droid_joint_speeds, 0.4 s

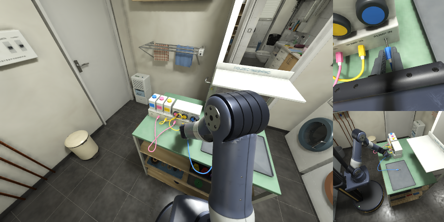R joints -30 37 106 91 -24 117, 535 168 54, 67 -8 -73, -11 -99 0, 15. Torso joints 498. Base. Camera 20 180 671, 71 22 -67, 30 -95 0

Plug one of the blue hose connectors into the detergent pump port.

[0.03, 0.04, -0.07, 0.06, 0.02, -0.09, 1.00, 0.000, 0.000, 0.000, 0.000]
